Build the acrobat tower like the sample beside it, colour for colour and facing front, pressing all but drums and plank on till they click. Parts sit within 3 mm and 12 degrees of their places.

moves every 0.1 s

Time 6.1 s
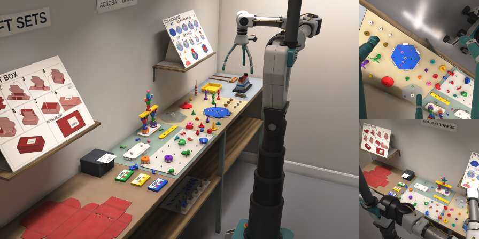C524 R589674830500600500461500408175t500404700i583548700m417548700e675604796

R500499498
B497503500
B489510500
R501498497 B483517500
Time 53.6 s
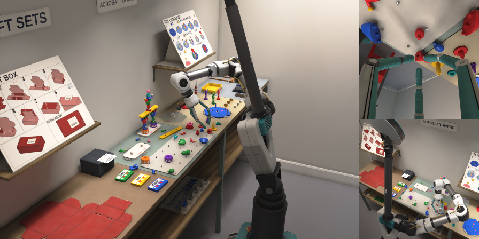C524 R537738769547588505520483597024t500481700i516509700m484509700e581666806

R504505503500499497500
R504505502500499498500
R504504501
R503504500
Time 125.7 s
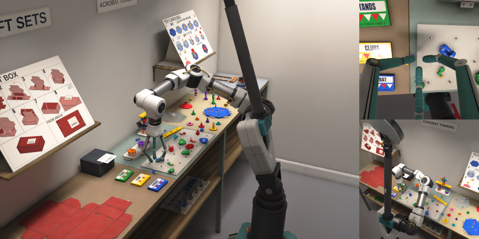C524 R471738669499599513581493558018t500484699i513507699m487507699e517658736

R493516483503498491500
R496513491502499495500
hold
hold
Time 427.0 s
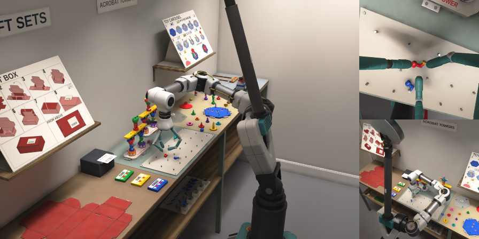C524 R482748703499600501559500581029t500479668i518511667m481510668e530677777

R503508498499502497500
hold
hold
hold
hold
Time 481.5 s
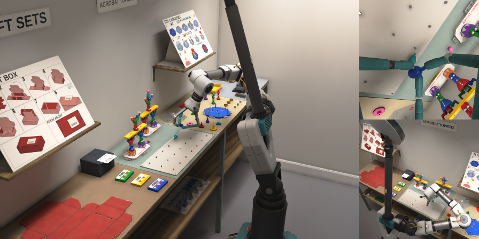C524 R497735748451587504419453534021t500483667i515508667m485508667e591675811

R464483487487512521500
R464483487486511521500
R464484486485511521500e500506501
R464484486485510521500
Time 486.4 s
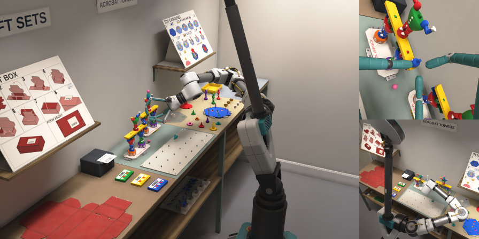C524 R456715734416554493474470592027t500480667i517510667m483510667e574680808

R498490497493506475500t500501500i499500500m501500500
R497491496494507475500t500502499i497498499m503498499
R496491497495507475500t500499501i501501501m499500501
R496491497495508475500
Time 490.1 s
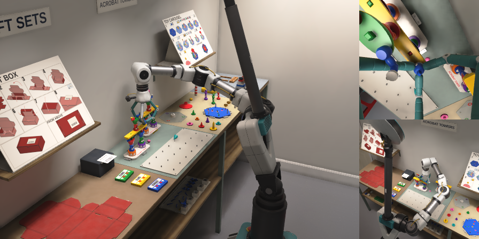C524 R455725734501600500503500600016t500486666i513507667m488507667e531669775

R502487498
R507482496500499500500e502490498
R513478492500498500500
R520473487501495500500
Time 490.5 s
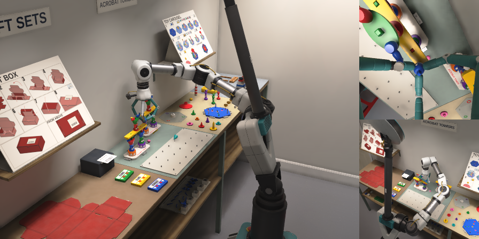C524 R456721733501600500502500600016t500486667i513507667m488507667e532666775

R525466483501490500500
R523464481501484500500
R517465481500479500500e504482494
R509471482500476500500e501480489
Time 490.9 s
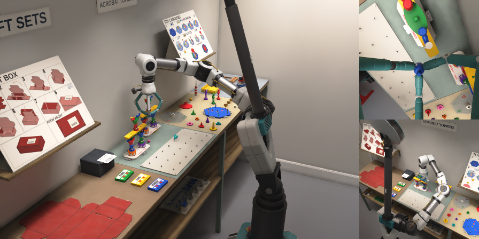C524 R462711728500600501488499599016t500486667i513507667m488507667e534661775

R502476484500475500500e497482486
R496481486501474500500
R492483488501474500500
R489487489501474500500
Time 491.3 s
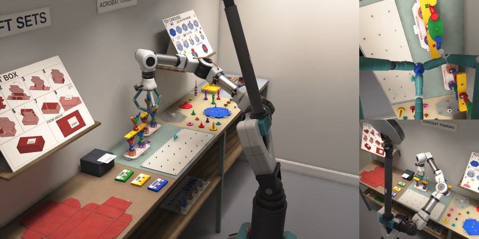C524 R462704724500600502462499593016t500486667i513507667m488507667e534656770

R487488490500474500500
R486490490500474500500
R485491491501474500500
R484492491501474500500
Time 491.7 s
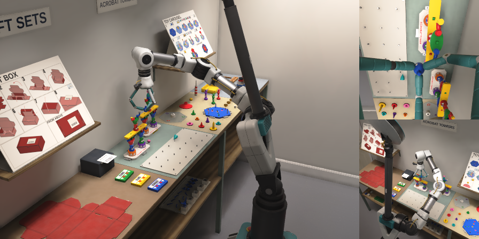C524 R458701722500600502439499579016t500486667i513507667m488507667e530655765

R484492491501474500500
R484493491501474500500
R484495492501473500500
R484496492501474501500
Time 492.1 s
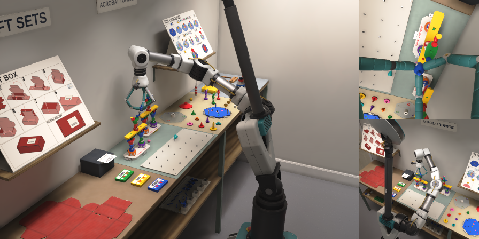C524 R453699719500600503419498559016t500486667i513507667m488507667e527655759

R484498492501474501500
R485500492501476500500
R487503493501478500500
R490507494501483500500
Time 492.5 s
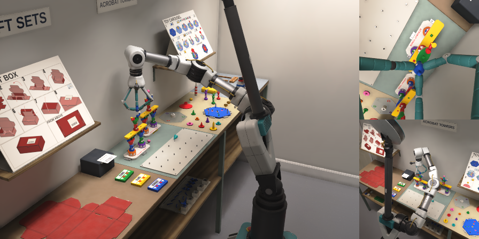C524 R448699718499600503407498536016t500486667i513507667m488507667e524655754

R493509496501488500500
R496508497500493500500
R498505498500496500500
hold
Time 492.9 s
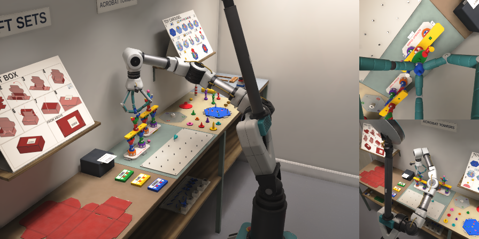C524 R446702717499600503403498526016t500486667i512507667m488507667e523657753

hold
hold
hold
R501503499500501501500
R501507498
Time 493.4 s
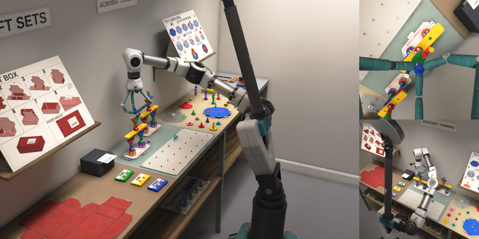C524 R445703717498600503403497526016t500486667i513507667m488507667e523657753

R501511498
R501513498500501501500
R501512499
R502510499500501501500
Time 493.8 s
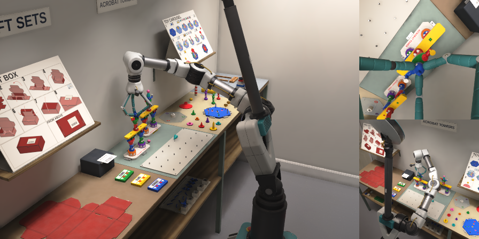C524 R446707717497600503404497526016t500486667i512507667m488507667e523659755

R501506499
hold
hold
hold
Rt500504498i494495496m507497496
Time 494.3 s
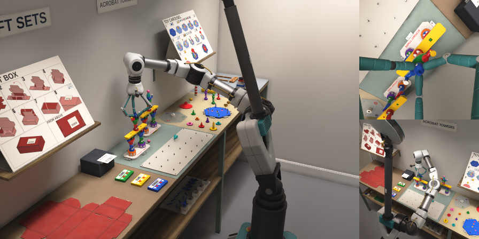C524 R446708717497600503404496527015t500486667i512507667m488507667e523660756

Rt500506497i492494495m509496494
R501503499
R501505499i491495495
R501508499m509496495
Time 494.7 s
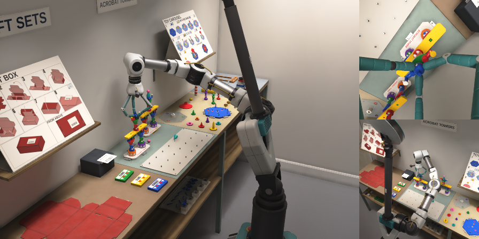C524 R446708717497600503404496527015t500486666i513507666m488507666e523660757

R500510499
hold
hold
hold
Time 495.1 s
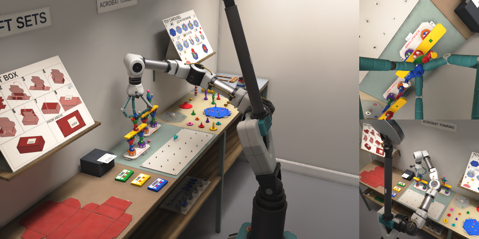C524 R446709716496600503404496527015t500486666i512507664m488507666e523660757

hold
R500502500i493494498m510496496
R501499500t500504498i494496499m508497497
R501498499t500501499i498498500m503499499
R501498499t500499500i500500499m499500500
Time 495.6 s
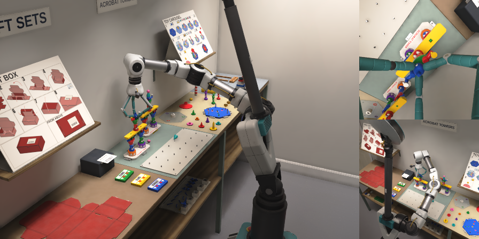C524 R446709717497600503404496527016t500485666i512507665m488507666e523660757

Rt500499500i501501500m499501500
Rt500498500i502501500m498501500
hold
hold
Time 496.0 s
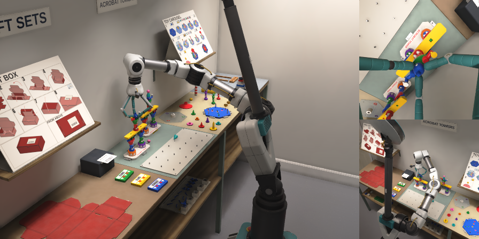C524 R446709717497600503404496527020t500483666i514508665m485508666e523660757

Rm499501500
Rt500499500i501500501
Rt500499501i501501502m499501501
Rt500499501i502501502
Rt500499501
hold
Ri502501502
hold
hold
R500501498i502501502
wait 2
R501496499i502501503
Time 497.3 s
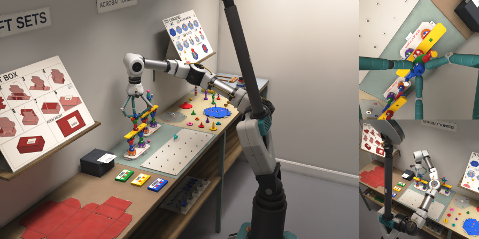C524 R446709717497600503404496527023t500481667i515509666m484509667e523660757

R501491499i503501503
R501486499
R501482498
R503479497i499500499
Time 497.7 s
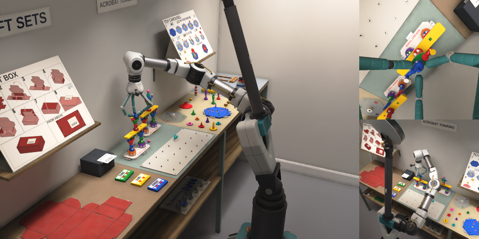C524 R446706717497600503404496527025t500481667i518510669m484509667e523659756

R506477497
R513474495e507486498
R520472493
R527472491e513480506
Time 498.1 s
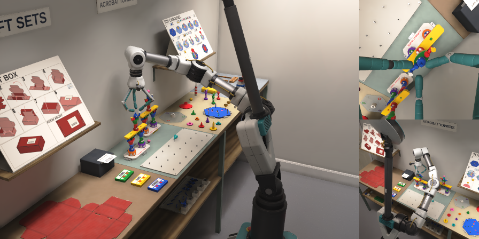C524 R448698716497600503404496527025t500481667i517510668m484509667e525654755

R530476490
R526487491e513487510
R520497493
R512502495
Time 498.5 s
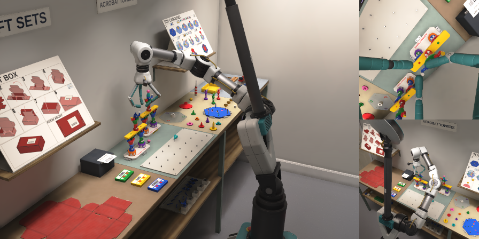C524 R456693713496600503404496527025t500481667i517510668m484509667e529649758

hold
R503500498
hold
hold
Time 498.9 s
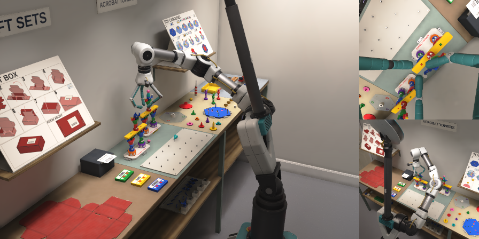C524 R458694713497600503404496527025t500481667i517510668m484509667e530649759

hold
Rt500496504i502501503m497502504
Rt500480519i515509518m484510519
Rt500453530i539523530m460523530
Rt500439524i549528525m451528525
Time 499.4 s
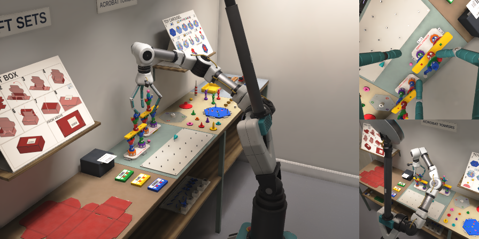C524 R458694713497600503404496527101t500441696i548528696m452528696e530649759

Rt500452509i540522510m460523510
Rt500476500i525514500m474515500
Rt500491499m488507499
hold
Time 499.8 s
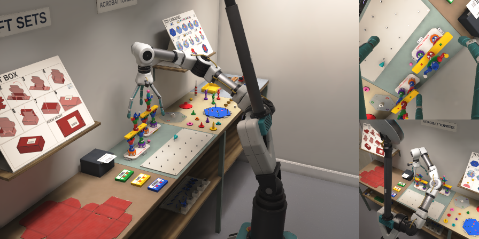C524 R458694713497600503404496527175t500403699i583548699m417548699e530649759

hold
R501498499t500507500i494497500m506497500
R501496499t500513500i489494500m510494500
R501494499t500512500i490494500m510494500
R502492499501501500500t500512500i490494500m510494500
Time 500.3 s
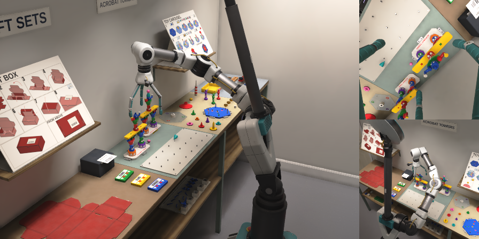C524 R458693713497600503404496527152t500418700i571541700m428541700e530649759

R503491499t500512500i490494500m510494500
R504490500502502499500t500512500i490494500m510494500e502492494
R505492502502502499500t500512500i490494500m510494500e504491496
R506494503503503499500t500512500i490494500m510494500e505488495
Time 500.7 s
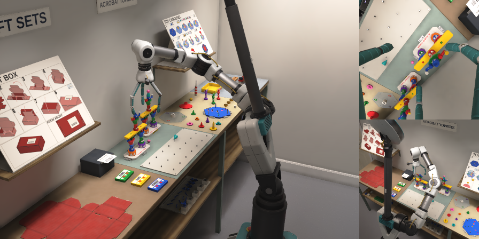C524 R459691714498600505404496529119t500435700i557533700m442533700e531647757

R507497504503504499500t500512500i490494500m510494500e505491498
R507499505503505499500t500512500i490494500m510494500e505492499
R508501505503505498500t500512500i490494500m510494500e505494500
R509504506504505498500t500512500i489494500m510494500e505493500
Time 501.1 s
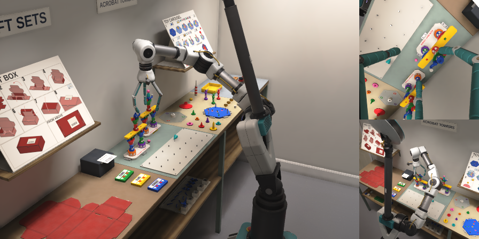C524 R461691716500600508406497533087t500451700i544525699m455526700e533643757

R509507506504506498500t500512500i489494500m510494500e503496501
R510508507504506498500t500512500i489494500m510494500e504498504
R511510507504507498500t500512500i490494500m511494500
R511512508505507498500t500512500i490494500m511494500
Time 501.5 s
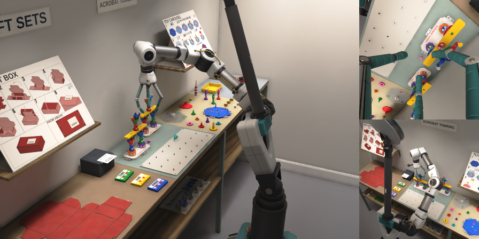C524 R464694719502599512408497539055t500468700i530517700m469518700e534642758

R511513508505507498500t500512500i489494500m511494500
R511513507505506498500t500511500i489494500m511494500
R511514508505507498500t500505500i495497500m509495500
R510515508505507498500t500503500i495497500m505497500
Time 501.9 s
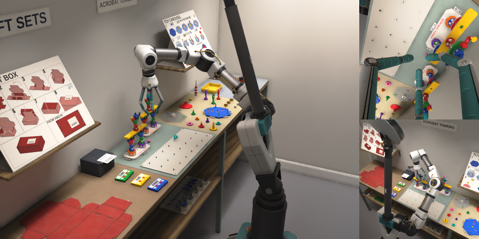C524 R467698722505598517411497545029t500480700i519511700m482510700e535642760

R511515508506507499500t500504499i496498499m503498499
R511515508506506499500t500509498i490494497m508495497
R511515508506506499500t500499500i500500501m501500500
R511515508505507499500t500496501i503502501m498501501
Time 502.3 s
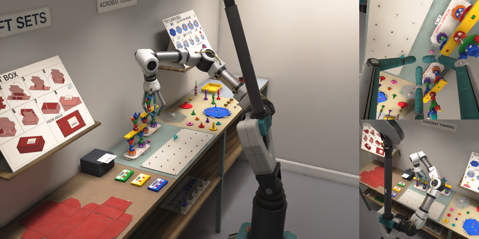C524 R470703725508597523414495551020t500483699i514508699m486508699e536642761

R510516508505507499500e503498502
R511516508505507499500e505494500
R511516508506506499500e504494499
R511516508506506499500e502498501
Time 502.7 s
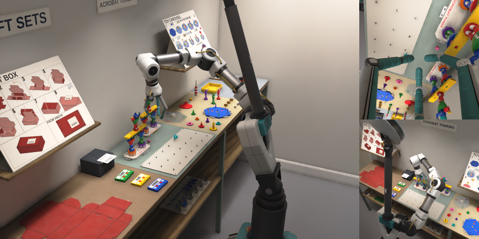C524 R474708728511596527418493557025t500481699i517510699m484509699e538641762

R510517508506506499500e500502502
R511518509505507499500e499504504
R511518509505507499500
R511517509505507499500
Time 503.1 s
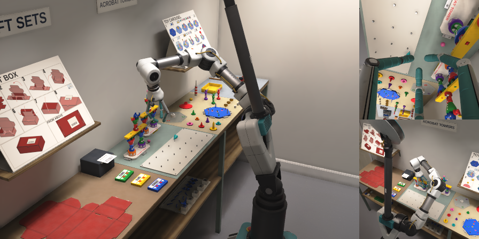C524 R477713731514594532422491562025t500481699i517510699m484509699e538641762

R511517508506506500500
R511518508506506500500
R510518508506506500500
R511518508506506500500
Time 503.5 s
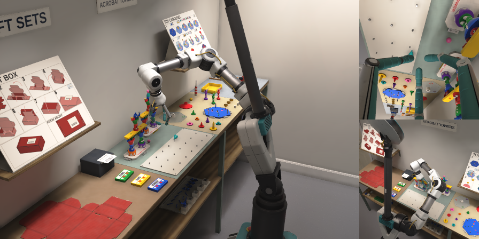C524 R480719734516592536426487566025t500481699i517510699m484509699e538642764

R511518509506506500500
R511519509506506499500
R511518509506506500500
R511518509506506500500
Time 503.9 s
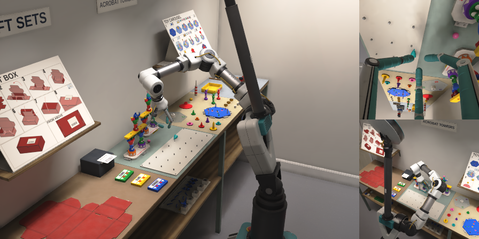C524 R484725738519589541430483570025t500481699i517510699m484509699e537643764

R511518509506506500500e497505501
R511519510506506500500e497505501
R511519509506506500500e497505501
R511518509506506500500e497505501
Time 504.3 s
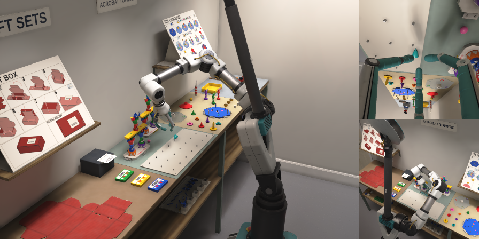C524 R487731741522587545435478573025t500481699i517510699m484509699e537644765

R510517508505505500500
R509517508505505500500
R509515508504504501500
R509514507504504501500
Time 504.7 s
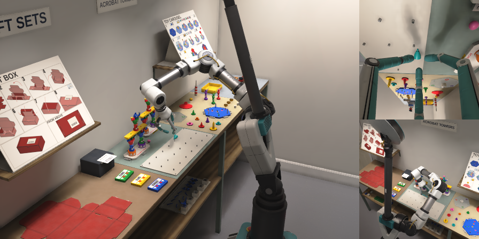C524 R490736744524584548439475575025t500481699i517510699m484509699e536646765

R508512507504503501500
R507512506503503500500
R505511505503502500500
R505509504502502500500
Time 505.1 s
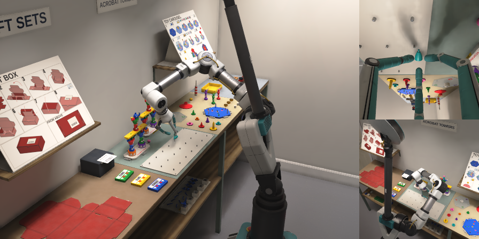C524 R492740747525583550441472576025t500481699i517510699m484509699e536647766

R504508504
R504507503501501500500
R503506503
R503504502
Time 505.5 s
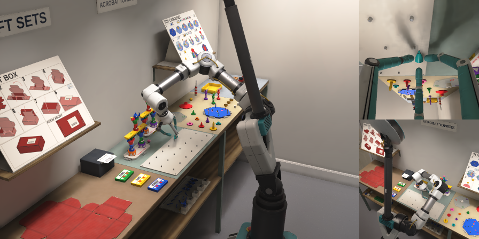C524 R493742748526582551442471576025t500481699i517510699m484509699e536648767

R502502501
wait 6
R500498499
hold
hold
R503504503501500501500
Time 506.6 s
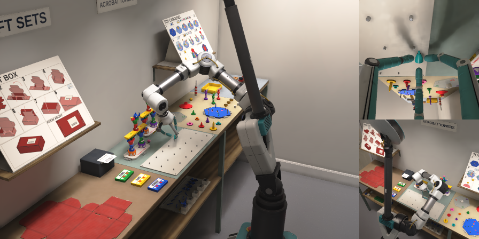C524 R493742749526582551442471576025t500481699i517510699m484509699e536648767

R505510507
R506515511
R506516511501501500500
hold
